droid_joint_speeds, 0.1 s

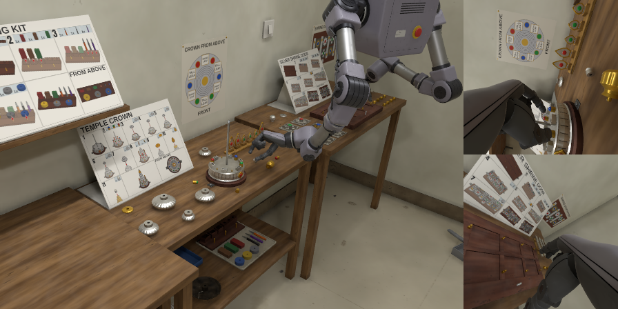R joints -34 8 138 149 63 -155, 308 -283 188, 12 -38 -92, 92 -30 25, 96, tips 15 -12 123, 26 105 124, 5 106 125, -16 106 122, -40 102 103. L joints -56 22 89 -96 -53 107, 109 495 97, 12 75 -65, -90 -19 -39, 17, tips 15 -24 125, 22 -68 125, 5 -44 74, -11 -40 66, -27 -38 59. Torso joints 660. Base. Camera -1190 1386 888, 76 -46 -45, -50 -87 5

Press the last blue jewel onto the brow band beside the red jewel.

[0.00, 0.02, 0.00, 0.01, 0.01, 0.01, 0.00, 0.000, 0.000, 0.000, 0.000, 0.000, 0.000, 0.000, 0.000, 0.000, 0.000, 0.000, 0.000, 0.000, 0.000, 0.000, 0.00, -0.01, 0.00, -0.01, 0.00, 0.00, 0.83, 0.000, 0.000, 0.000, 0.000, 0.000, 0.000, 0.000, 0.000, 0.000, 0.000, 0.000, 0.000, 0.000, 0.000, 0.000, 0.000, 0.067, 0.026, 0.54]
